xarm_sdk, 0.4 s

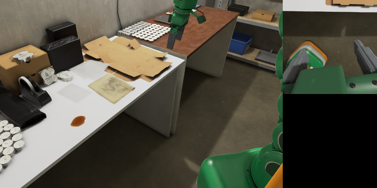R 651 165 1004, 8 12 -99, 83 -55 0, 94. Camera -197 413 1398, 78 -9 -62, -12 -99 1
arm.set_servo_cartesian([651.0, 165.1, 1003.8, -179.8, -8.1, 56.3])
arm.set_gripper_position(850)

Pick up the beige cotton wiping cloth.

arm.set_servo_cartesian([665.2, 243.4, 1004.0, -179.9, -13.1, 88.1])
